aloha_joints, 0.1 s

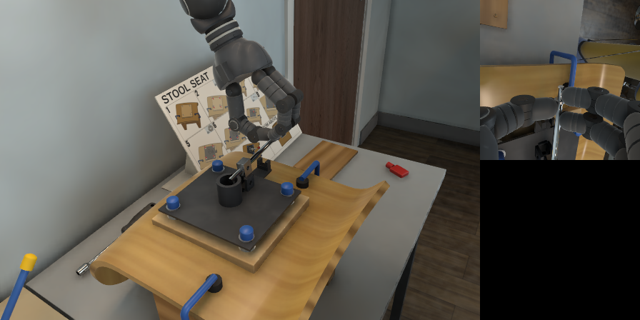R joints -2 132 -29 105 -69 61 -38, 380 -696 266, -30 43 -85, -56 64 52, 2, tips 0 -14 159, 15 11 160, -15 10 160. Torso joints 600. Base. Camera 601 -107 625, -21 -81 -54, -95 29 -7
[-0.029, 2.298, -0.508, 1.834, -1.208, 1.066, -0.668, 0.01, 0.000, -0.014, 0.159, 0.015, 0.011, 0.160, -0.015, 0.010, 0.160, 0.600, 0.000, 0.000, 0.000]

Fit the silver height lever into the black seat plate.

[0.083, 2.289, -0.544, 1.894, -1.147, 0.976, -0.579, 0.00, 0.000, -0.003, 0.152, 0.015, 0.002, 0.155, -0.015, 0.002, 0.155, 0.600, 0.000, 0.000, 0.000]
